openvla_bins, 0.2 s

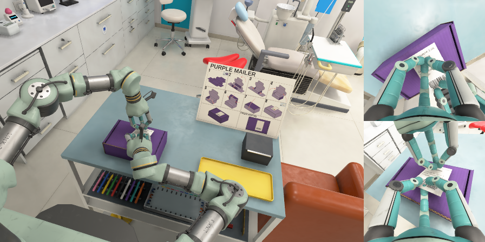R -183 68 907, -29 -31 90, 75 51 42, 8, tips 0 -13 146, 10 5 146, -10 6 146. L -167 23 971, 11 73 68, 96 9 -26, 0, tips 0 8 147, 7 -3 147, -7 -3 147. Base. Camera 809, 9 -72 -69

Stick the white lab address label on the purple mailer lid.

128 128 128 128 128 128 27 128 128 128 128 128 128 127 129 128 129 131 130 128 128 128 0 128 128 128 128 128 128 128 128 128 128 128 128
